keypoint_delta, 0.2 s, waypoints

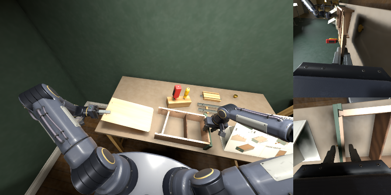R 403 686 282, 0 100 0, -98 0 19, 38. L -262 650 389, 98 17 4, -17 99 3, 6. Base. Camera 1583, 0 78 63, 100 0 0

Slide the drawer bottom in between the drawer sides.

R500490500 L500501500502491500499503500 B500500500
